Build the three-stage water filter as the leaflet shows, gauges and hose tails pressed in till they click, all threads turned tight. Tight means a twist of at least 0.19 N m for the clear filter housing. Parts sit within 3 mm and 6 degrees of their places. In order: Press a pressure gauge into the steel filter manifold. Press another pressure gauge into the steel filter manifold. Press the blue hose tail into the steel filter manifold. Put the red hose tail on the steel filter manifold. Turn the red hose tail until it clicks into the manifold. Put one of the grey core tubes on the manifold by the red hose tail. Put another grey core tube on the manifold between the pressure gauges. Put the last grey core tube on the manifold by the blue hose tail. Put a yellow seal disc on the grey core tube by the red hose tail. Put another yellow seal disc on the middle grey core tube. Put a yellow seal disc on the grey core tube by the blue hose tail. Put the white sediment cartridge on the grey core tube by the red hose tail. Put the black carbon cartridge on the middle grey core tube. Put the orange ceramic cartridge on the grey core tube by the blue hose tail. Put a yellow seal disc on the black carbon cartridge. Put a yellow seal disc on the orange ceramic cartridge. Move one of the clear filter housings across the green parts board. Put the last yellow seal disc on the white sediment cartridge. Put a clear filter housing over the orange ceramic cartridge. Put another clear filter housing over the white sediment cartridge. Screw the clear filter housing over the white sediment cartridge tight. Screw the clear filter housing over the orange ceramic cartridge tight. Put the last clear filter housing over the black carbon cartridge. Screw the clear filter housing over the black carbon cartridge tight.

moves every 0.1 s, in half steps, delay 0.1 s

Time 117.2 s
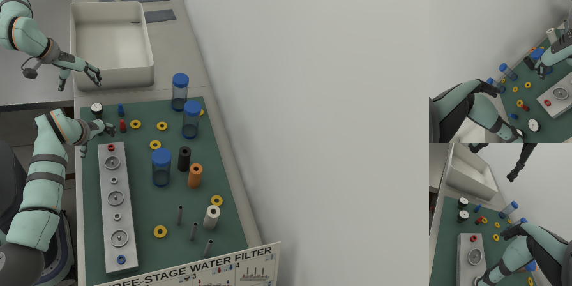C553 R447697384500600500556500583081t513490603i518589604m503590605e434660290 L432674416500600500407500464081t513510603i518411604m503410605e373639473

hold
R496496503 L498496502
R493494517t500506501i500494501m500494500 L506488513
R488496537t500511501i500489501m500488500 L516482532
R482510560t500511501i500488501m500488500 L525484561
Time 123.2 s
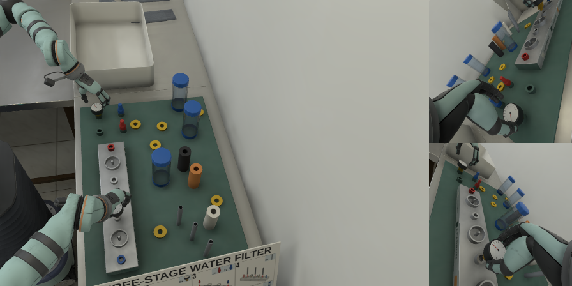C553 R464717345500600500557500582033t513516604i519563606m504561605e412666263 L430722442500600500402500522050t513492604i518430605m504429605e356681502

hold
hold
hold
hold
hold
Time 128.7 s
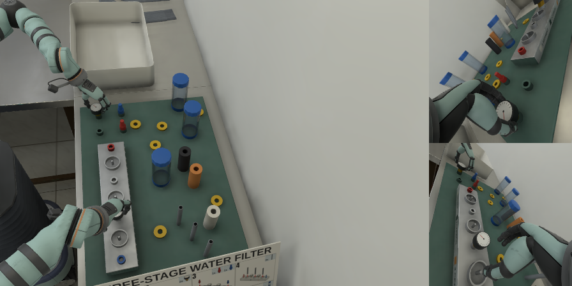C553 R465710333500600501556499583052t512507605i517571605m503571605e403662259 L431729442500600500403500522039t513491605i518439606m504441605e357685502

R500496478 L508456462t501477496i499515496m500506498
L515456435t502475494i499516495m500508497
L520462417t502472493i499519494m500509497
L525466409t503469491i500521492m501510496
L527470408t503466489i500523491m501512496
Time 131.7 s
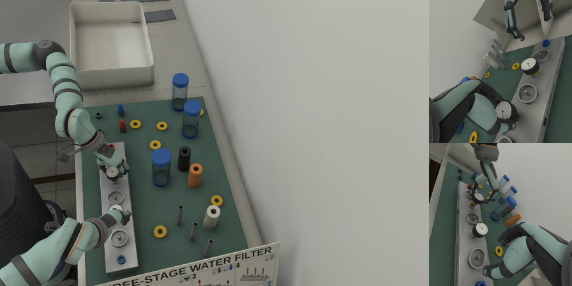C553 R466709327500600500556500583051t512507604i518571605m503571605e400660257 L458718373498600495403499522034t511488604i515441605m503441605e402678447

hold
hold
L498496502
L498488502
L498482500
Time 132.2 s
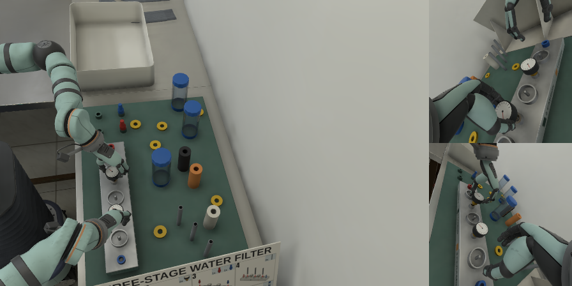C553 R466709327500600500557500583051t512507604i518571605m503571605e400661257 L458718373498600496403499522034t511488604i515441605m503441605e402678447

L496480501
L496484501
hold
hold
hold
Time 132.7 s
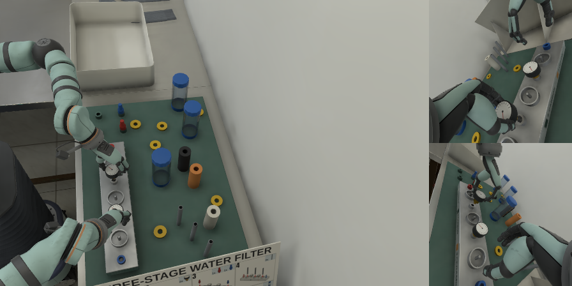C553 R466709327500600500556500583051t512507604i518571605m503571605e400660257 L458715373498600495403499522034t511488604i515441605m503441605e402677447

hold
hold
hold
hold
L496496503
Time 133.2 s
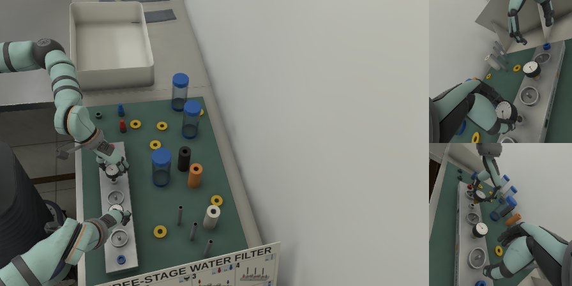C553 R466709327500600500556500583051t512507604i518571605m503571605e400660257 L458715373498600495403499522034t511488604i515441605m503441605e402677447

hold
hold
hold
L494504499
L492512499
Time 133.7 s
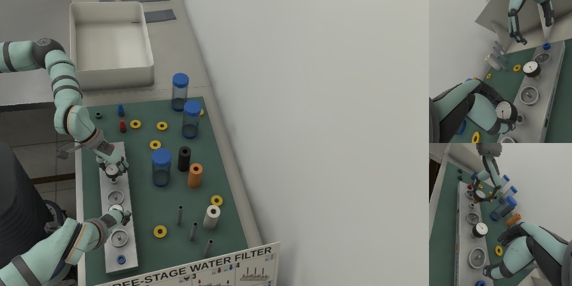C553 R466709327500600500556500583051t512507604i518571605m503571605e400660257 L458715373498600495403499522034t511488604i515441605m503441605e402677447

L494514499
L496514501
L496508501
hold
hold
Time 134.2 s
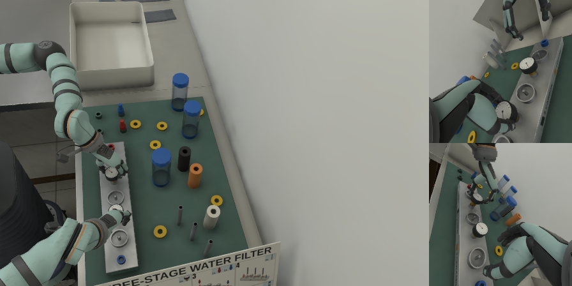C553 R466709327500600500556500583051t512507604i518571605m503571605e400660257 L457719373498600495403499522034t511487604i515441605m503441605e402679447

hold
L496500501
L496506501
L496508503
L496508503
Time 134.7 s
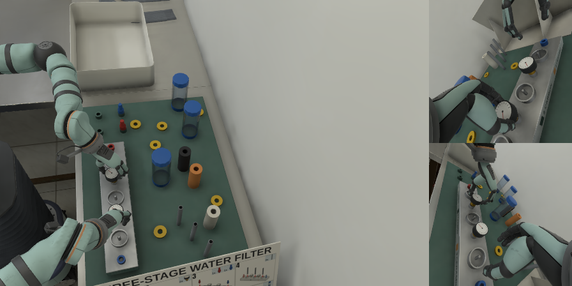C553 R466709327500600500556500583051t512507604i518571605m503571605e400660257 L457720373498600495403499522034t511487604i515441605m503441605e402679447

L496508501
L496512501
L496516501
L496520503
L496520503t506464488
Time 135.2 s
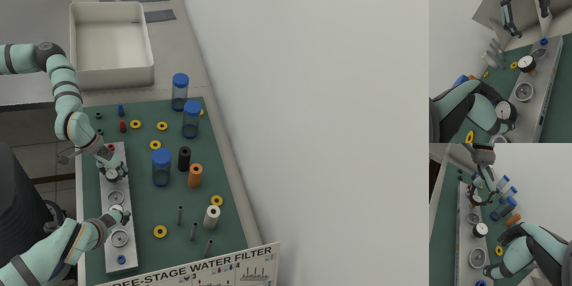C553 R466709327500600500556500583051t512507604i518571605m503571605e400660257 L457721373499600495402500522034t510487604i515441605m503441605e402680447

hold
hold
Lt507456482i502529488m501514495
L496520503t507455480i502530487m501515495
L496522503
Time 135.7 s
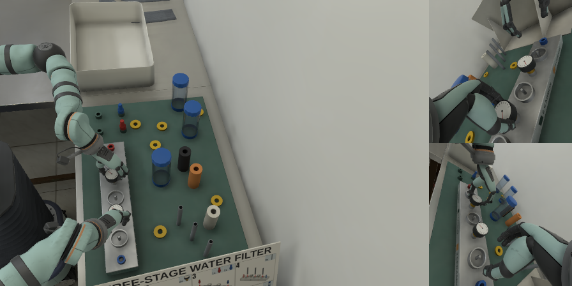C553 R466709327500600500557500583051t512507604i518571605m503571605e400661257 L457722373499600495403500522034t511487604i515441605m503441604e402681447

L496524501
Lt506455480i499531486
hold
hold
L496508501t502475494i499516495m501508498
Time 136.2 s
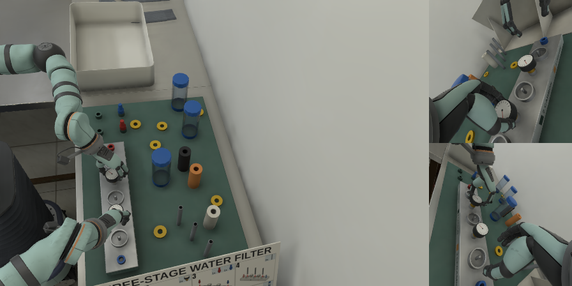C553 R466709327500600500556500583051t512507604i518571605m503571605e400661257 L457722373499600495402500522033t512486604i518441605m503441604e402681447

L496494501t500499500i499500500m500501500
L496494499t500501500i500499500m500499500
L496494499t500501500i500499500m500499500
L494494499t500501500i500498500m500498500
L494492501t500501500i500498500m500497500
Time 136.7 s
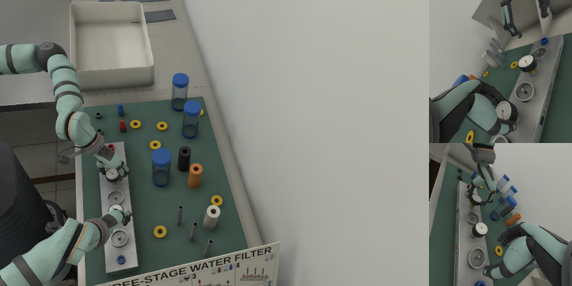C553 R466709327500600500556500583051t512507604i518571605m503571605e400661257 L457721373498600496402499522038t512490604i518439605m503439605e402680447

L496476501t501505500i500491500m500491500
R497496505t500503500i500497500m500497500 L498456502i500490500m501489500
R497484517t500505500i500495500m500495500 L498436514t501503500i500493500m501493500
R496474535500502500500 L497422529502498500500t501500500m500498500
R495472564500508500500t500505500i500495500m500495500 L496420547t500499500m500501500
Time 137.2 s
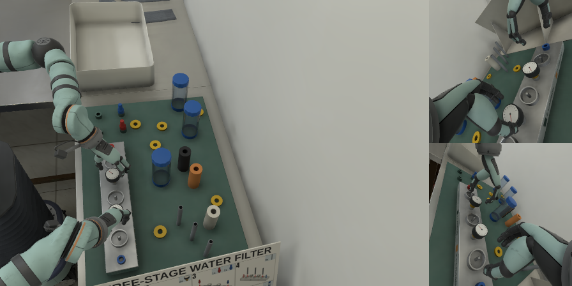C553 R466708328500600500556500583047t512509605i518569605m503569605e401661258 L457712374498600496403499522052t513494604i518429605m503428605e401675448

R493474590500514500500t500504500i500495500m500495500 L497422563502498500500
R492480605500518500500t500504500e577512546 L500426573t500499500
R490486609500520500500t500503500m500499500e581506559 L501428575502496500500
R490492609500522498500t501515497i500490498m500496499 L500430573
R488498610502524498500t500502500i500497500m500499500 L502430573502496500500
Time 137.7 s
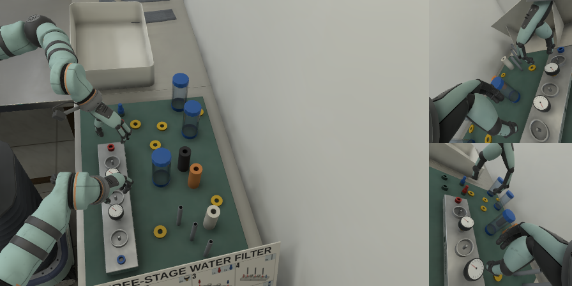C553 R464702355499600499568501573034t513516605i517562605m503563605e422664272 L457690393499600497402500519051t513492604i518429605m503429605e394662461

R486502610502526500500t500499500i500501500m500500501 L503430575502496500500
R486504608502528500500 L502430573502496500500
R486506608502528500500m500501500 L507430574502496500500
R484510608502526500500 L508428574502496500500
R482514609500526498500 L510430571502496500500
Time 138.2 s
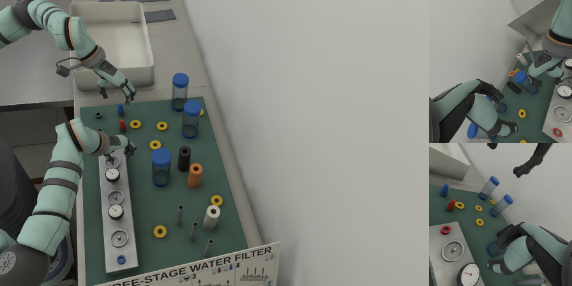C553 R461704385500600500584500554032t513517604i518562605m503562605e439663300 L459671413499600498401499516051t513492604i518429605m503429605e388654467

R482516607500526498500 L512432569502496498500
R481518605502524500500 L514436569
R481520605502522500500 L517444562502498500500
R481520603502520500500 L521464549502498500500
R479522603502516500500 L520482535
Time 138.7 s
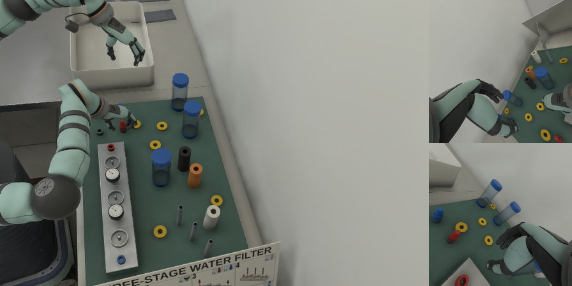C553 R457709415500600499594500533033t513517604i518562605m503562605e441661335 L464655431499600499401499514051t513492604i518429605m503429605e386649465

R479524603502510500500 L511494518
R479524601
R479526591502502500500
R479528581
R487530555
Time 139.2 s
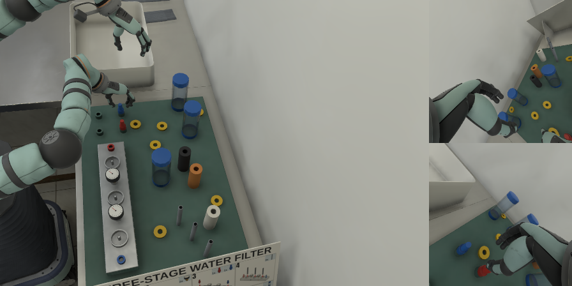C553 R451716440501600499596500527033t513517604i518562605m503562605e435665359 L466654435500600499401500513051t513492604i518429605m503429605e387649464

R493528528
R497518509
hold
L497496496
R499496496
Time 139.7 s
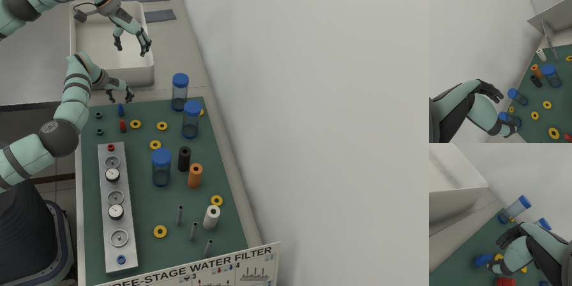C553 R449722449501600500596499527033t513517604i518562605m503562605e430670367 L466654435500600500401500513051t513492604i518429605m503429605e387649464

hold
hold
hold
hold
R499496494 L499498494
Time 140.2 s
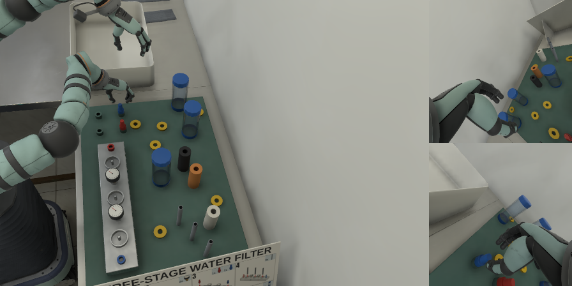C553 R450722449500600500596500527033t513517604i518562605m503562605e431670367 L466654435500600500401500513051t513492604i518429605m503429605e387649464

hold
hold
L497496496
hold
R497500496
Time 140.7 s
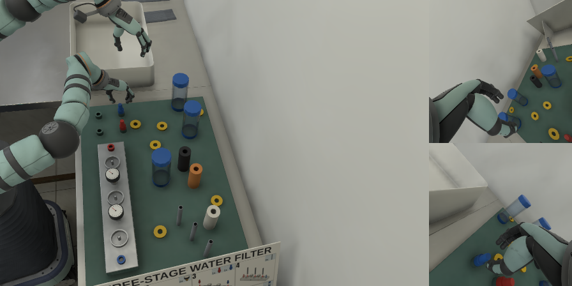C553 R450722448500600500596500527033t513517604i518562605m503562605e431670366 L467654435500600500401500513051t513492604i518429605m503429605e387649464

R497510496
R498524498
R498536498
R497542496t500502500i500498500m500498500
R497536496t500505500i500495500m500495500
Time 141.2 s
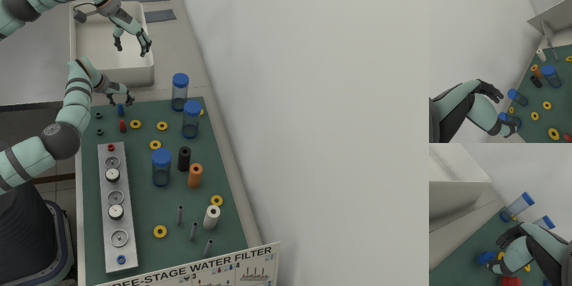C553 R450727448500600500596500527033t513517604i518562605m503562605e431673367 L466653435500600500401500513051t513492604i518429605m503429605e387649464

R497526496
R498512498t500504500i500495500m500495500
Rt500504500i500495500m500495500
Ri500495500m500495500
Rt500504500i500495500m500495500
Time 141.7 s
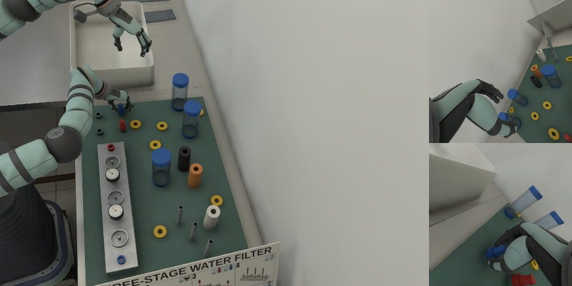C553 R449734448500600500596500527021t513522604i518556605m503556605e431677367 L466653435500600500401500513051t513492604i518429605m503429605e387649464

Rt500499500i500499500m500495500
Rm500495500
R497494496m500495500
R497490496m500495500
R497474496t500506499i500496499m500500499
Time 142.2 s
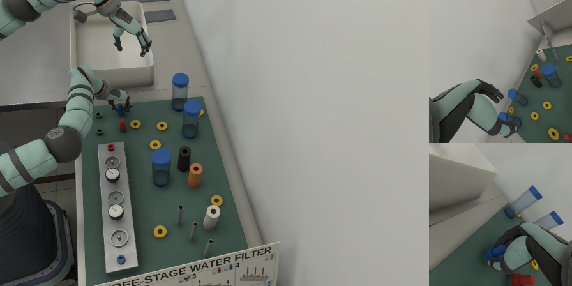C553 R449734448500600500596500527018t513521605i518554606m503549605e431677367 L467653435500600500401500513051t513492604i518429605m503429605e387649464

R499454494t500510498i500495499m500500499
R502436473e510458476
R503426447t501509498i500495499m500498499
R505428422t501509498i500493498m500497499
R509438407t501510497i499492497m501496498 L497498494t500497500i500502500m500502500
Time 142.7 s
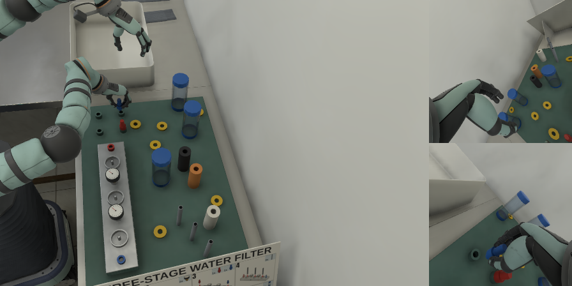C553 R450721442501600500596499527015t512523604i518553606m503550605e434668361 L466654435500600499401500513051t513492604i518429605m503429605e387649464

R511450399t501512497i499491497 L489510494t500494500i500505500m500505500
R510460395t502513496i499491497m501496498 L481524493
R510468393498500502500t502514496i500490497m500496498 L474546492t500495500i500505500m500505500
R512472392 L472568491t500496500i500505500m500505500
R514476392 L474582490500500500500t499500500i500501500m500501500
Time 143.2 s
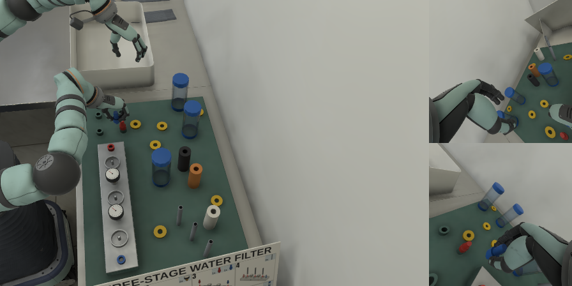C553 R453709415501600501596499527014t513524604i518552605m504549605e441658334 L463660433500600500401500513041t513487604i518434605m503434605e385652470

R516482390 L478588492t500495500i500504500m500502500
R516486390 L480592491t500501500i500501500m500501500
R514488390 L481594493t500495499i500505499m500502499
R516492390 L483594493t500499500i501500500m500501500
R516494390 L485592492t500499500i500499500
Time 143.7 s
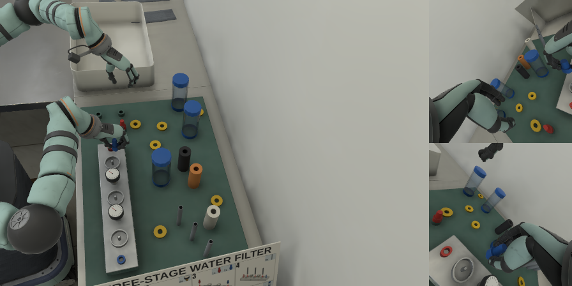C553 R458704386501600501596499527014t513524604i519552605m503549605e438656304 L458685431500600500401500513034t513484604i517438605m503437605e382665481

R516496390 L485592492
R518500389 L485592494i500499500
R518504391 L489586496
R518506391 L491576495
R518508393 L493560497
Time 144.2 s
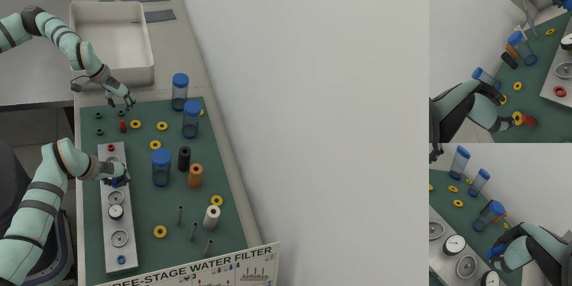C553 R463705356500600501596499527014t513524604i519552605m503549605e424660275 L455711429500600500401500513033t513483604i518438605m503437605e380679486

R518510393 L496540501
R518516393 L496520501
R519520397
R517526408
R515532420
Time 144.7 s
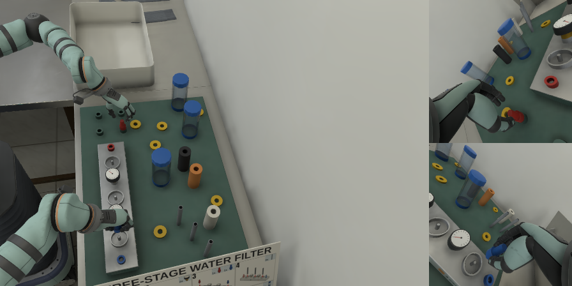C553 R469709326500600501596500527014t513524604i519552605m503549605e403661258 L454722429500600500401500513033t513483604i518438605m503437605e380685486

R510534450
R504532477
R499520494t502512497i499491497m500497499
Rt502509498i499493498m500498500
hold
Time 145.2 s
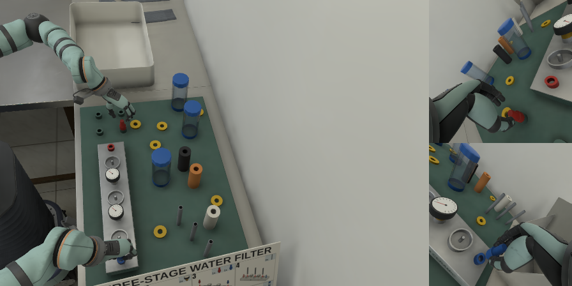C553 R472718314500600501596500527014t513524604i519552605m503549605e397661256 L454722429500600500401500513033t513483604i518438605m503437605e380685486

hold
hold
hold
L498498502
R497496505 L497498505
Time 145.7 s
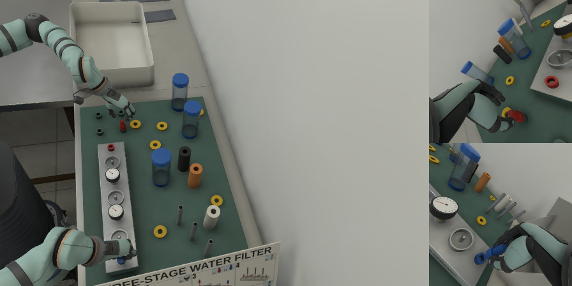C553 R472718314500600500596500527015t513523604i518552606m503549605e397661256 L454722429500600500401500513033t513483604i518438605m503437605e380685486

hold
hold
hold
hold
L498496502
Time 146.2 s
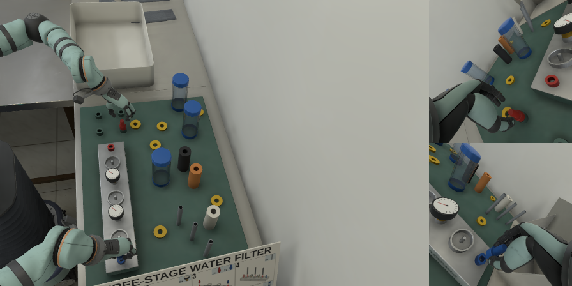C553 R472718314500600500596500527015t513523604i518552606m503549605e397661256 L454722429500600500401500513033t513483604i518438605m503437605e380685487

hold
hold
hold
R496506503
R496514503
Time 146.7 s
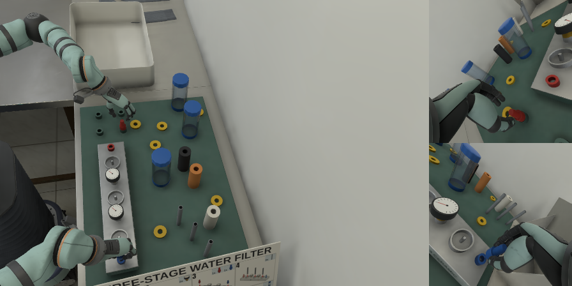C553 R472718314500600500596500527015t513523604i518552606m503549605e397661256 L454722430500600500401500513033t513483604i518438605m503437605e380685487

R496514501
R496512501
R498512500
R498512502
R498508502
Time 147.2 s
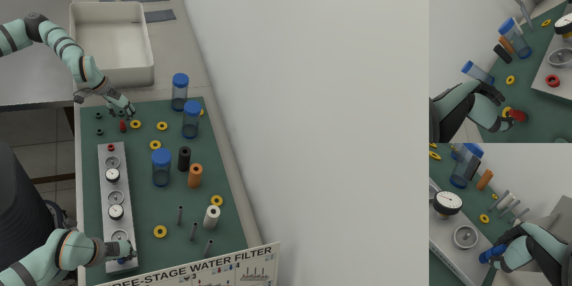C553 R472723315500600500596500527015t513523604i518552606m503549605e398662256 L454721430500600500401500513033t513483604i518438605m503437605e380685487

hold
R496496501
hold
hold
hold
